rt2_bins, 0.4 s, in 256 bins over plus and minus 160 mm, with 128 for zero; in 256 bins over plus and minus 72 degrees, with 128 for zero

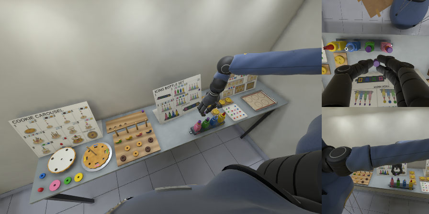R 569 -456 186, 1 1 -100, -7 100 1, 7, tips 0 -16 176, 15 13 178, -15 13 178. Base. Head -15 50. Camera 138 -21 883, 61 -16 -77, -26 -97 0

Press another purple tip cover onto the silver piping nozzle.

0 114 57 119 128 128 128 255 128 128 128 128 128 128 128 128 128 128 128 128 128 128
